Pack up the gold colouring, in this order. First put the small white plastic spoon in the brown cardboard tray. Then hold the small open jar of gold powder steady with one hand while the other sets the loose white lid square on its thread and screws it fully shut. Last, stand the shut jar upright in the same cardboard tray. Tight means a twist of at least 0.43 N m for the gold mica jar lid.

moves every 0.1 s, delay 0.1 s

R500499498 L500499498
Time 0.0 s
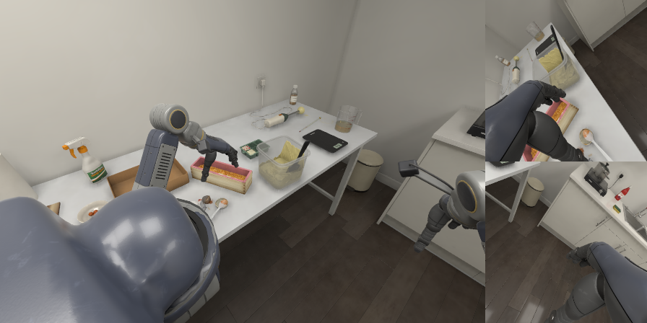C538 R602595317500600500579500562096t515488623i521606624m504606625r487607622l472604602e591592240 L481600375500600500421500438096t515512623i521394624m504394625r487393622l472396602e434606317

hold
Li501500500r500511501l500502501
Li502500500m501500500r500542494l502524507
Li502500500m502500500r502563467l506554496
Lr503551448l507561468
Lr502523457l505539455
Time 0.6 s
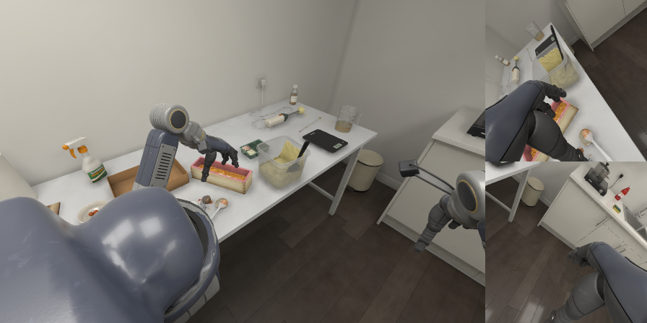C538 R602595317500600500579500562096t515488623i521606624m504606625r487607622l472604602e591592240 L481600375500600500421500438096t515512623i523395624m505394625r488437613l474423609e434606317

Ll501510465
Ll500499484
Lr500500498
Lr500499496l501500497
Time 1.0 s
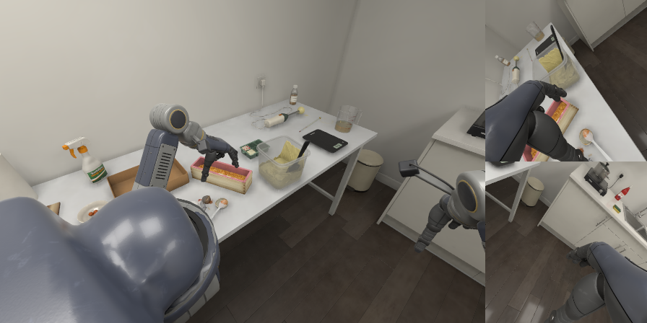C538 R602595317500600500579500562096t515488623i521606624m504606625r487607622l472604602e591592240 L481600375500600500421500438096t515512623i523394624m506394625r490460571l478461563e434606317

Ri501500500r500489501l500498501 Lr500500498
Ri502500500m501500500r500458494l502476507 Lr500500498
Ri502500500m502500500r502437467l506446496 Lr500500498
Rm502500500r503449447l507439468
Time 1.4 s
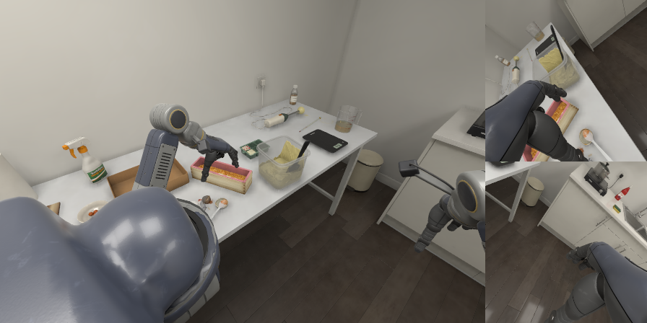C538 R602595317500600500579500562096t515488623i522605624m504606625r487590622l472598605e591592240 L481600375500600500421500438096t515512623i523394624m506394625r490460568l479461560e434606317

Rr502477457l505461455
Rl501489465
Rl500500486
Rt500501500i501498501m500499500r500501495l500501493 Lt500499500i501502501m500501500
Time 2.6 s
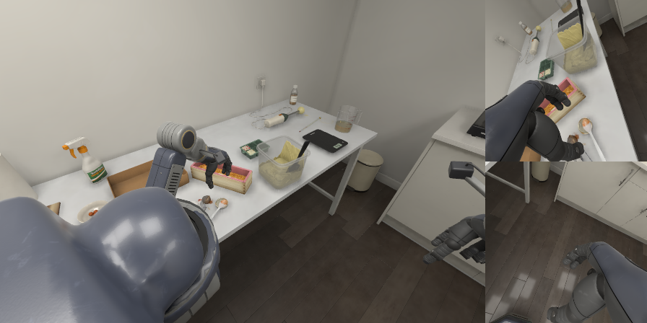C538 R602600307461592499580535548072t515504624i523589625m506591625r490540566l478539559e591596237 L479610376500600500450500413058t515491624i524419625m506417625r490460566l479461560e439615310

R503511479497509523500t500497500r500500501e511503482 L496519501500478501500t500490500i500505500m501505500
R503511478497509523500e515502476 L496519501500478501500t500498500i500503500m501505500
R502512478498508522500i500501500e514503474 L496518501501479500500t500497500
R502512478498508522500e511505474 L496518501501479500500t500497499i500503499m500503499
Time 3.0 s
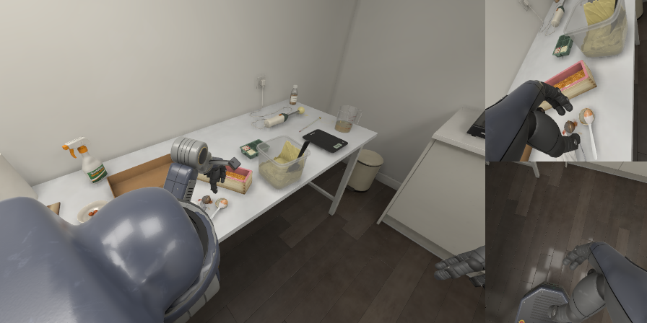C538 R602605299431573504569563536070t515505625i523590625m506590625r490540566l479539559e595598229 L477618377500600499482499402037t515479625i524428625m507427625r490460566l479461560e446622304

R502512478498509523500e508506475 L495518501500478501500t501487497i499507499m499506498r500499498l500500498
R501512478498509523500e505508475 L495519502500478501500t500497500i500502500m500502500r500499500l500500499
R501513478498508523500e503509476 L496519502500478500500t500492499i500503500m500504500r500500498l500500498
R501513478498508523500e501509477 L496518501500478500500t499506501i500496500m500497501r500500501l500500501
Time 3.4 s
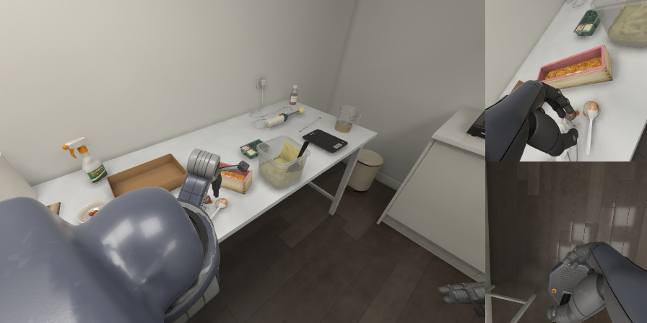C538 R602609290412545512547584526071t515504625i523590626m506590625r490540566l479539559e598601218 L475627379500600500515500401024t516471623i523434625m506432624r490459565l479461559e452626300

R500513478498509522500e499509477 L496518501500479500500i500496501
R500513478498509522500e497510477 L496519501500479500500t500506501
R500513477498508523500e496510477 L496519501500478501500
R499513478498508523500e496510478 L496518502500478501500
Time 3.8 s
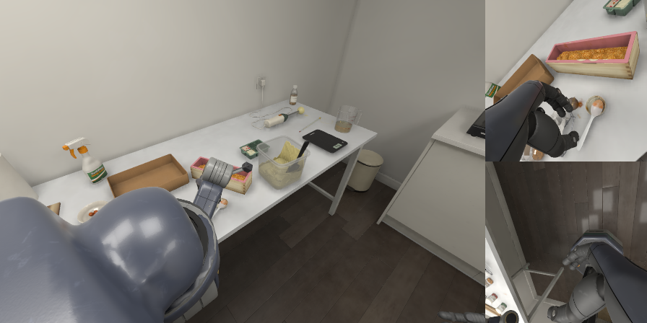C538 R602614281404513524518596519071t515504625i523590626m506590625r490540566l479539559e597606207 L473636380500600500547500412032t515476624i524429626m506430625r490459566l478461559e456628298

R499513478498508523500e494510478 L495518502500478500500
R498513478498508522500e492510478 L495518502500478500500
R498512480498508520500e492508480 L496517502501481500500
R498510483498506517500e493507484 L496514501501484500500
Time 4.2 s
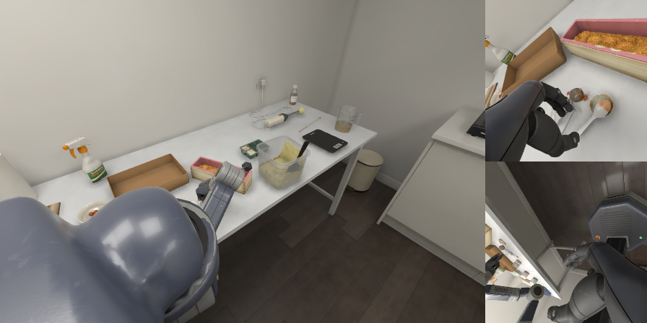C538 R602619272409481536486598516071t515504625i523590626m506590625r490540566l479539559e594611197 L472644381500600499574500432033t515477624i524429626m506430625r490459566l478461559e458628301

R498506488499504511500e496505491 L497509500500489500500
Re499501497 L499503500
R499499499500500501500 L500500500500499500500
hold
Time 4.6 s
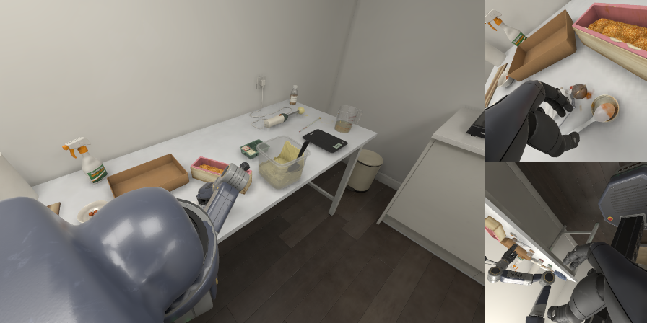C538 R602621268416466543470594516071t515504625i523590626m506590625r490540566l479539559e592613192 L471648382499600500584501446033t515477624i524429626m506429625r490459566l478461559e459628303

hold
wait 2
R499499498 L499499498
hold
R499500499
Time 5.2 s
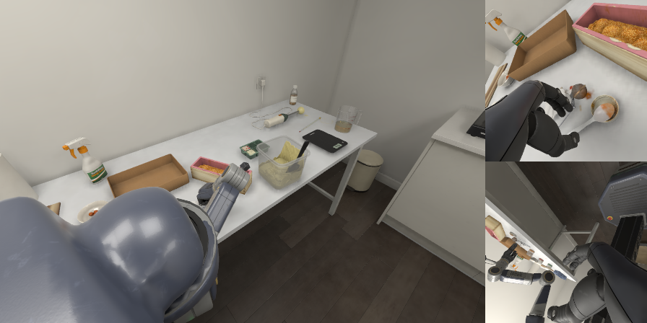C538 R601621268416466543469594515071t515504625i523590626m506590625r490540566l479539559e592613192 L471648382499600500584501446033t515477624i524429626m506429625r490459566l478461559e460628302

hold
hold
L499508500t500495500i500507499m500505500
L499517501
L499522502500499500500t500495500i500506500m500505500
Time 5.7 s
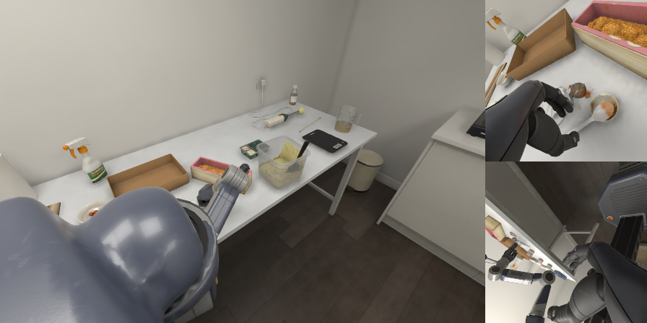C538 R601621268416466543469594515071t515504625i523590626m506590625r490540566l479539559e592613192 L471651382500600500584500446028t515475624i524433625m506432625r490459566l478461559e460628302

L499522502t500496500i500504500m500505500
L499517501t500496500i500504500m500505500
L499510500t500496500i500505500m500505500
Lt500496500i500505500m500505500
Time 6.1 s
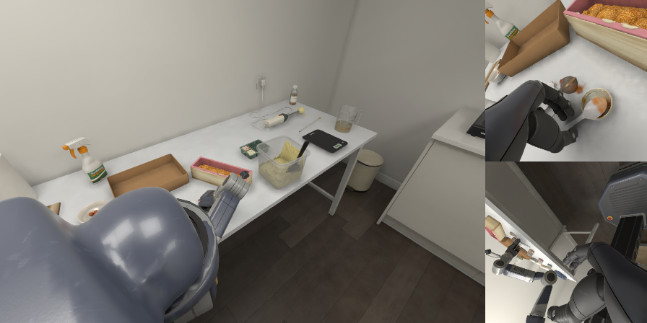C538 R601621268416466543469594515071t515504625i523590626m506590625r490540566l479539559e592613192 L470659383499600500584500446016t515470624i524439625m506438625r490459566l478461559e461629299

Lt500496500i500505500m500505500
Lt500496500i500505500m500505500
Lt500496500i500505500m500505500
Lt499500500i500506500m500503500
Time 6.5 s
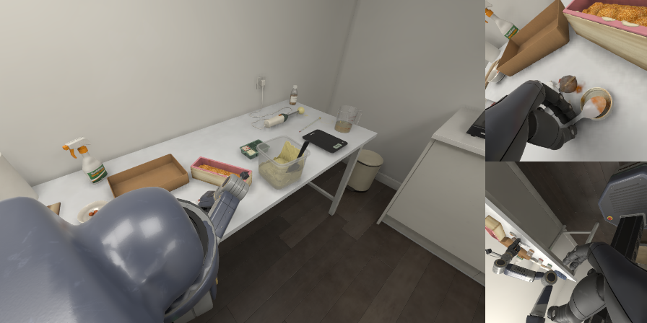C538 R601621268416466543469594515071t515504625i523590626m506590625r490540566l479539559e592613192 L470660383499600500584500446007t515466625i524444626m506444626r490459566l478461559e461629299

Lt500497499i500502499m500501499
Lt501491497i499502498m500502498r500500498l501500499
Lt501486496i499503498m500504498r500500497l501500497
L499498499t501489496
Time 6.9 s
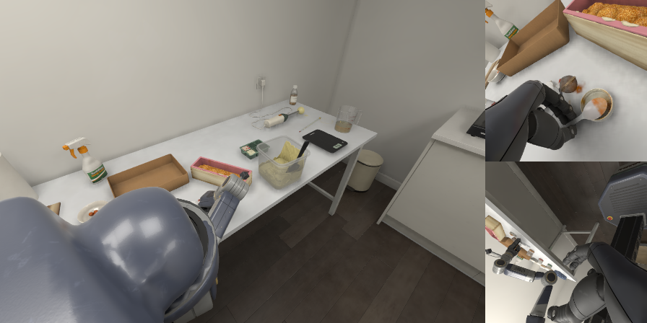C538 R601621268416466543469594515071t515504625i523590626m506590625r490540566l479539559e592613192 L470660383499600500584500446005t515465624i524445625m506445625r490459565l479461559e461629299

L499488499t501492497m500504498r500500497l501500497
L499475499t500495498i499504498m499503498r500500497
L499464500t500496499l500500498
L497459500m500501500r500500497l500500498e491491521
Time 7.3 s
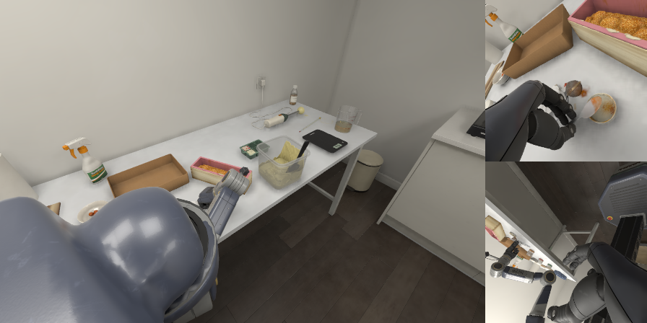C538 R601621268416466543469594515071t515504625i523590626m506590625r490540566l479539559e592613192 L470653383499600500584501446003t515463623i524445625m506446624r490460561l479461555e461628300

L488459503500502500500t502497500i499503499r500499498l500499498
L477463507499504501500
L464473511498506501500l500499500
L455483514498508501500t501496499
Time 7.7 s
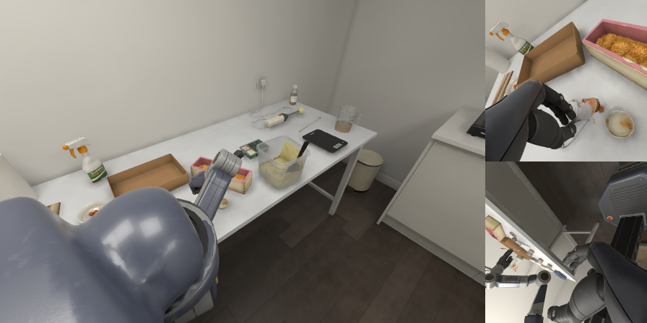C538 R601621268416466543469594515071t515504625i523590626m506590625r490540566l479539559e592613192 L463636385498600499582501443004t515464624i524445625m507446625r490459559l479460553e456624308

L451489515498508502500
L450490516499508502500r500500501e478490503
L450491516499508502500e477488503
L451491515499509502500l500500501e479487503
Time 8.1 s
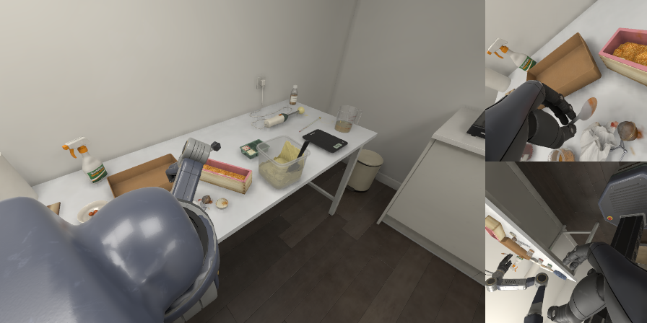C538 R601621268416466543469594515071t515504625i523590626m506590625r490540566l479539559e592613192 L442631392496600496574501433004t515464624i524445625m507446625r490459560l478460554e448620310

L451491515499509502500e486489505
L451493515499508502500e491490507
L451497515499508502500t502496499e494491509
L451502515499508502500e494491509
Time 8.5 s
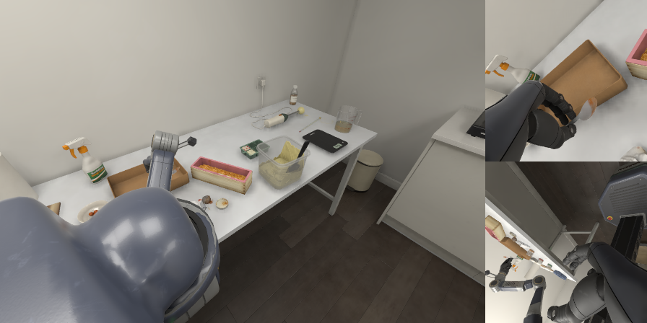C538 R602621268416466543469594515071t515504625i523590626m506590625r490540566l479539559e592613192 L420628399493600494565500424004t515464624i524445625m507446625r490459560l478460555e441615313

L452509515499507502500
L452514515499506502500
L453517514500506502500
L455519514500506502500
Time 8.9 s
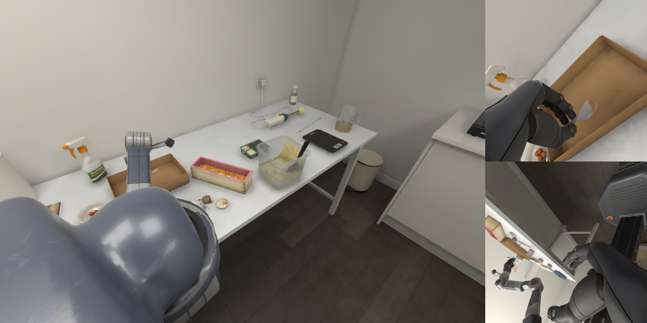C538 R602621268416466543469594515071t515504625i523590626m506590625r490540566l479539559e592613192 L399632406490599492556500417004t516464624i524445625m507446625r490459560l478460555e437609317

L462518512500506502500
L471513509500504502500
L484507504500502501500
L495502500
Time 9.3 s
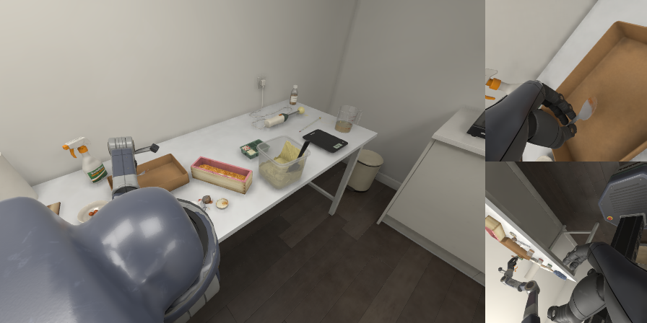C538 R602621268416466543469594515071t515504625i523590626m506590625r490540566l479539559e592613191 L383639411487599492550500413004t516464624i524445625m507446625r490459560l478460555e432601321

hold
hold
L501510500499500504500
L502521501496499507500
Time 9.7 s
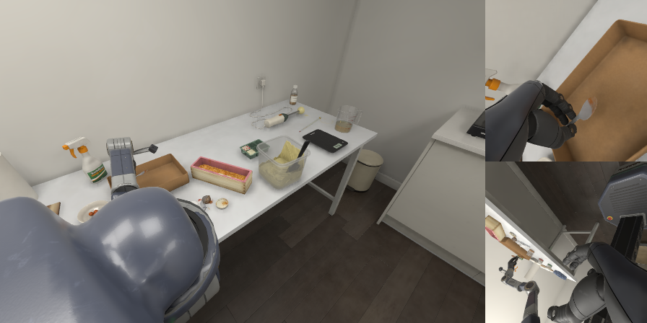C538 R602621268416466543469594515071t515504625i523590626m506590625r490540566l479539559e592613192 L383640412486599492550500413004t516464624i524445625m507446625r490459560l478460555e432601322

L504530501495499509500
L503531501495499510500
L502526499496499506500
L501517499499500502500
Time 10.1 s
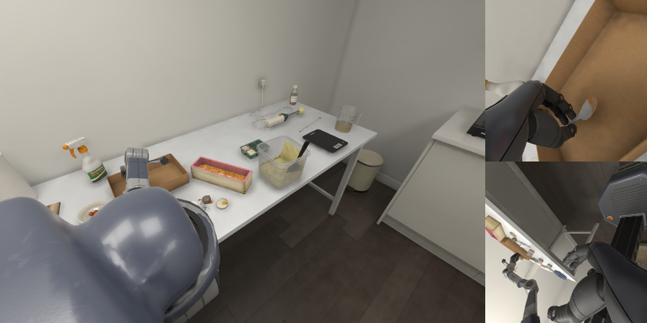C538 R602621268416466543469594515071t515504625i523590626m506590625r490540566l479539559e592613191 L384653412474595484551500414004t516464624i524445625m507446625r490459560l478460555e435603323

L500512499
L500509498
L500504499t499499499i500501500
L500501499t499500500
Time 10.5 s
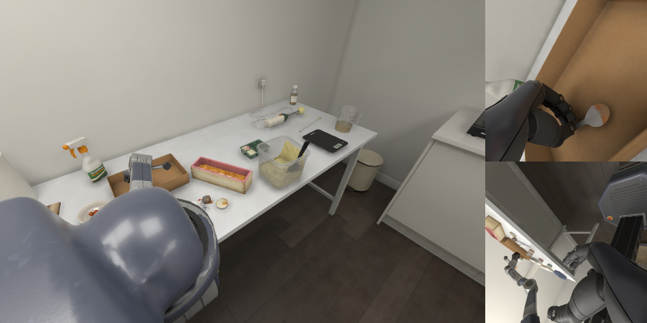C538 R602621268416466543469594515071t515504625i523590626m506590625r490540566l479539559e592613192 L384658412473595484551500414000t516460623i523448624m506447625r490459560l478460555e437603324

hold
hold
Lm500501500
L500499499
hold
Lt500499500i500501500
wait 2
Lm500501500
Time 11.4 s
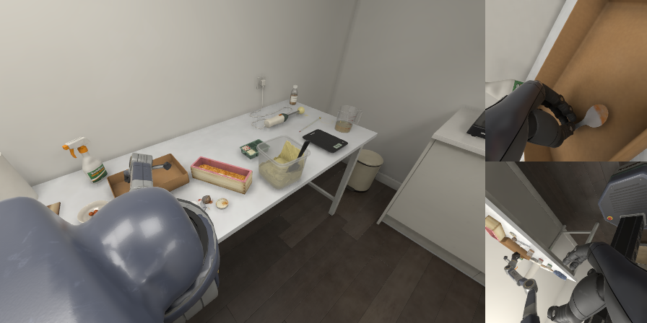C538 R602621268416466543469594515071t515504625i523590626m506590625r490540566l479539559e592613192 L384658412473595484551500414000t515460623i524449625m506448625r490459560l478460555e437603324

L499498499t500501500i500499500m500499500
L499494499t500512502i501487502m500487502r500500502l501500501
L499487498501500499500t500529502i502473502m500473502r500499503l500500502
L499475498502500497500t500536501i502465501m500465501r500500504
L500465498503500494500i499474499m500473499r500500502l500500502
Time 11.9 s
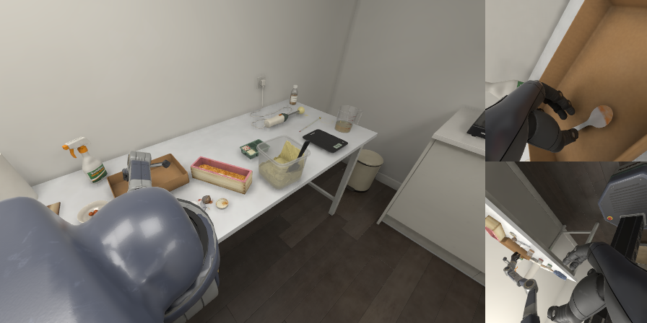C538 R602621268416466543469594515071t515504625i523590626m506590625r490540566l479539559e592613191 L384654412475596485551500414034t515478626i525430627m507429627r490459562l478460556e436603323

L501458498505500493500i498484498r500500502
L505459496505501492500t500505499r500500502l500500502
L519466494504502492500
L532475492503503494500r500501501l500501501
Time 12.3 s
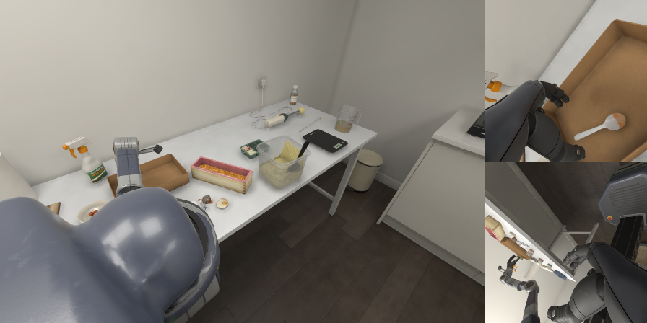C538 R602621268416466543469594515071t515504625i523590626m506590625r490540566l479539559e592613192 L386637412485599492550501413075t515498625i524408625m507408626r490459565l478460558e434602322

L542488491502504496500l501501501
L547497490501505497500e511519488
L549501490500505497500
L549501489500505497500
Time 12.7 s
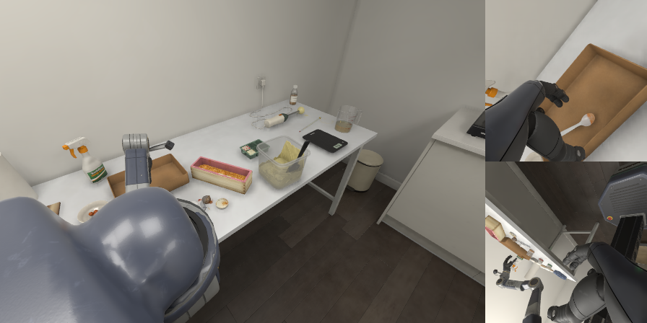C538 R602621268416466543469594515071t515504625i523590626m506590625r490540566l479539559e592613192 L405633408490599496544501410076t515499624i523407625m507408626r490460566l479461559e437610317

L549501490501505497500
L549501490501504497500
L549501490500504497500
L548501489500505498500
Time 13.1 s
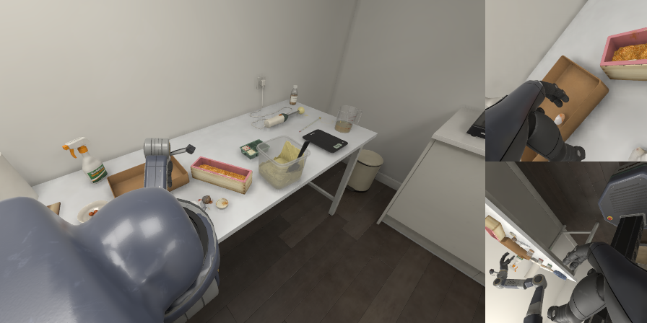C538 R602621268416466543469594515071t515504625i523590626m506590625r490540566l479539559e592613192 L427634404494600498538500408076t515499624i523407625m507408626r490460566l479461559e445617312

L548501489501505498500e512510492
L549501490501505497500
L548501490501505497500
L547503490501505498500
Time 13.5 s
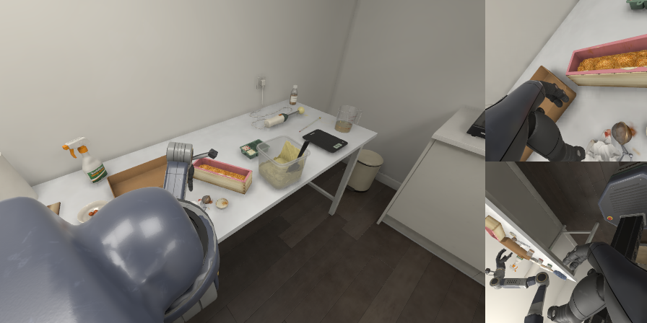C538 R601621268416466543469594515071t515504625i523590626m506590625r490540566l479539559e592613192 L449634400497600499531500405076t515499624i523407625m507408626r490460566l479461559e451622309

L546508490500504498500
L542514491500504498500
L534522493
L526527494
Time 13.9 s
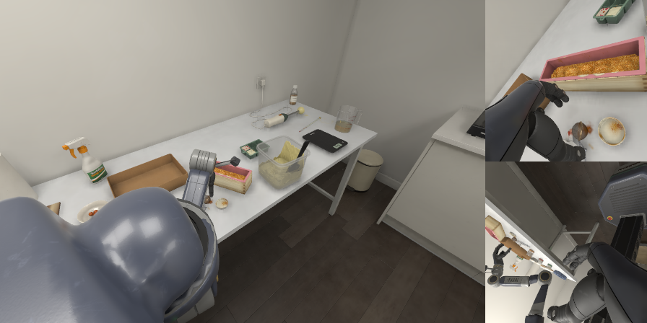C538 R601621268416466543469594515071t515504625i523590626m506590625r490540566l479539559e592613192 L468639397499600500525501403076t515499624i523407625m507408626r490460566l479461559e457626305

L520527495
L513521496
L506510498
L501502499
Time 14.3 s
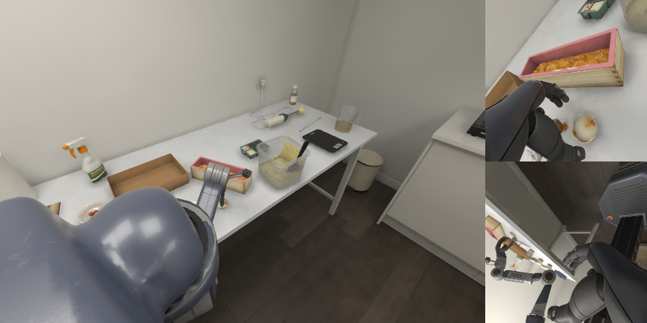C538 R601621268416466543469594515071t515504625i523590626m506590625r490540566l479539559e592613192 L476650395499600500525500403076t515499624i523407625m507408626r490460566l479461559e462629300

hold
hold
L500505499t500495500i500506500m500505500
L501510499e498501497
L501515499t500495500i500506500m500505500
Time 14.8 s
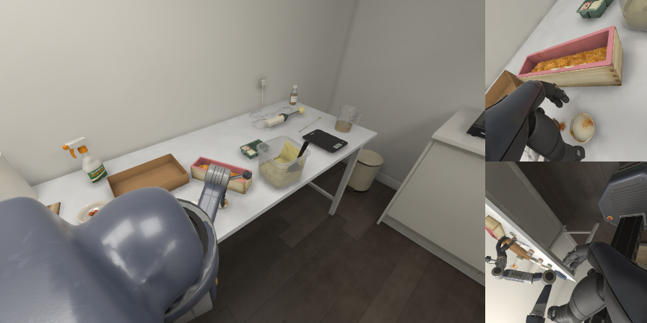C538 R601621268416466543469594515071t515504625i523590626m506590625r490540566l479539559e592613192 L476652395499600500525500403071t515496624i523411625m507410626r490460566l479461559e462629299

L500516499t500495500i500506500m500505500
L500514499t500495500i500506500m500505500
L500510499t500495500i500506500m500505500
L500507499t500495500i500505500m500505500
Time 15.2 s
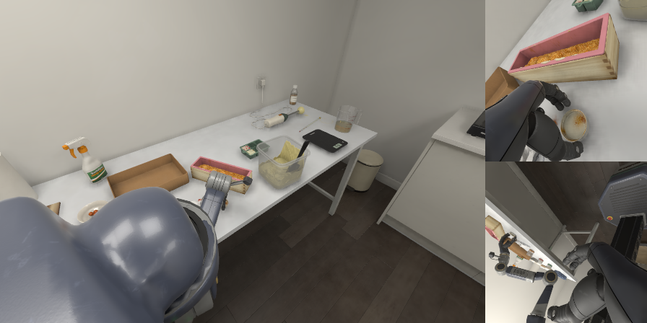C538 R601621268416466543469594515071t515504625i523590626m506590625r490540566l479539559e592613192 L477658395499600500525500403058t515490624i523418625m507417626r490460566l479461559e462630297

L499505499t500496500i500505500m500506499
Lt500496500i500505500m500506499
L499500499t500501500i500500501m500505500
Lt500497500i500501500m500501500
Lt501490499i500504499m500503499r500500498l500500499
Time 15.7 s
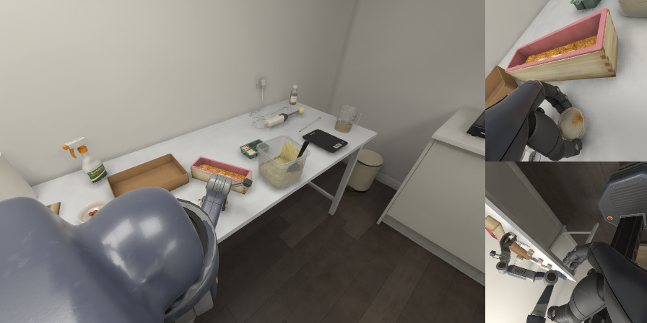C538 R601621268416466543469594515071t515504625i523590626m506590625r490540566l479539559e592613192 L477660395499600500525500403050t515488624i524422626m507423625r490460566l479461559e463630296

Lt501482498i499507499m500506498r500500497l500500497
Lt501482497i499508499m499507498
R499500500 L500498499t501482497i499509499m499509498r500500497l501500497
R495500507e503497501 L499488499r500500497
R492501514e504496502 L499476499i499510499l501499498
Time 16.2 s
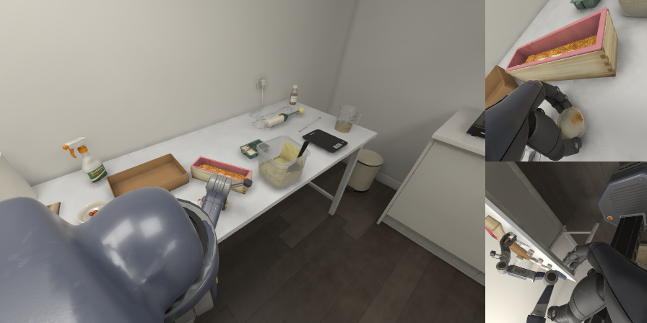C538 R601621268416466543469594515071t515504625i523590626m506590625r490540566l479539559e592613192 L477660395499600500525500403047t515485624i523423625m506423625r490460563l479461556e463630296

R489502520e503497507 L501466499r500500497l500500498
R487503524 L504461496500500498500
R486503526 L511462489499503493500r499500497l500500498
R486503526 L519468481498506488500
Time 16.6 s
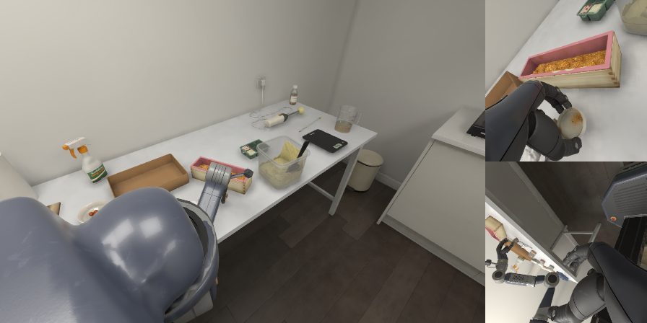C538 R597622276416466542469594515071t515504625i523590626m506590625r490540566l479539559e593613194 L478646394501600501525501403047t515485624i523424626m506423625r491460559l479460554e461628301

R486503525 L527476475498509484500
R486503525 L532483470498510481500t500482497r500499499l500499499
R487504525 L534486468498510481500e504506485
R487503525 L534487468498510481500
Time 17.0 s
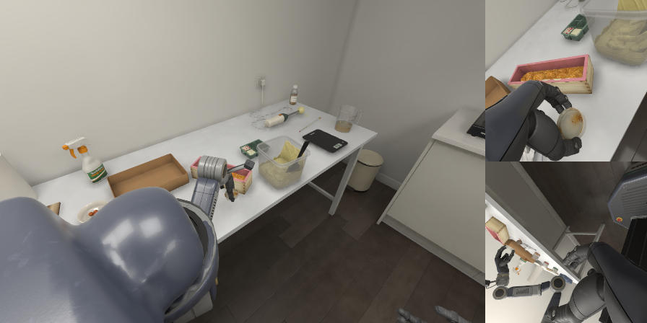C538 R591624288416466542469594515071t515504625i523590626m506590625r490540566l479539559e592613201 L490635384523597497512494401047t515485624i523424626m506423625r490460558l479460552e463629299

R486503526 L534488469497510480500r500499499l500499499
R486503526 L534488469497510480500
R486503525e501494518 L535488468498510480500
R486503525e501493518 L535488468498510480500r500498499
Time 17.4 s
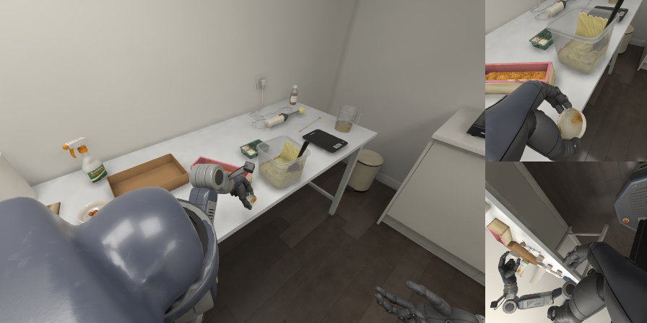C538 R585625300416466542469594515071t515504625i523590626m506590625r490540566l479539559e592612209 L506629370549586488495489401047t514485624i523424626m506423625r490459556l478458551e466632291

R487503525 L535488469497510480500
R487503525 L535488470497509480500
R486502526 L535489469498509480500
R485502525 L535489469498510481500
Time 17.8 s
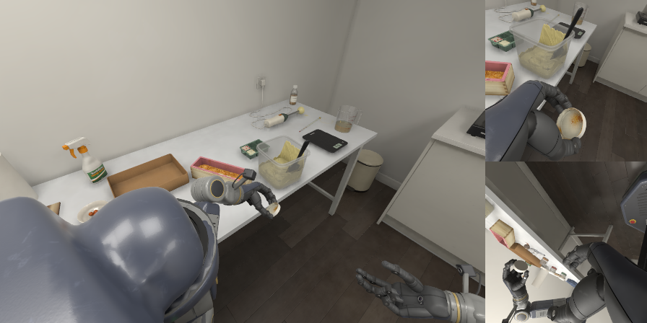C538 R579627312416466542469594516071t515504625i523590626m506590625r490540566l479539559e591609218 L523624356570568477477490403047t514485624i523424626m506423625r490457556l478458551e471633281

R483500522 L536489469498510481500
R481497519 L536490469498510481500
R480494514 L536494471498508484500
R480492511 L535499474499506488500
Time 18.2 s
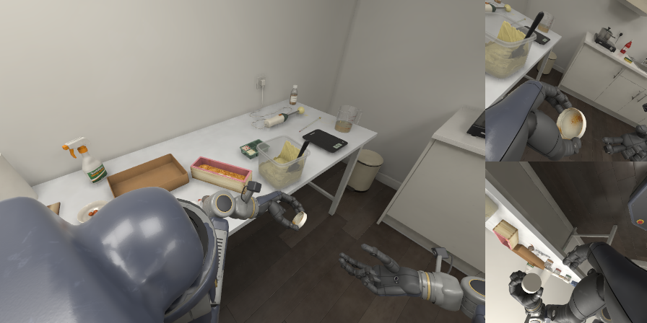C538 R572627322416466542469594515071t515504625i523590626m506590625r490540566l479539559e589607226 L540618342582544463461497408047t514485624i523424626m506423625r490457556l478458551e476633270

R482493508 L531504479499503493500
R486494506 L524506485e504497487
R491496503 L513505492
R497498500
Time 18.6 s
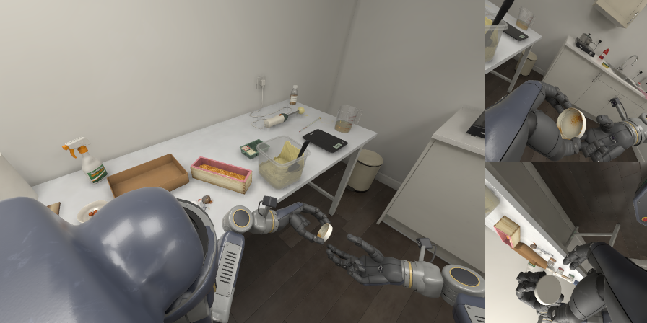C538 R565625327416466542469594515071t515504625i523590626m506590625r490540566l479539559e587608227 L554619333584534458455500411047t514485624i523424626m506423625r490457556l478458551e478632262

hold
hold
hold
Rt500503500i500497500m500496500 L501500497
Rt500504500i500496500m500495500 L504501496501500500500
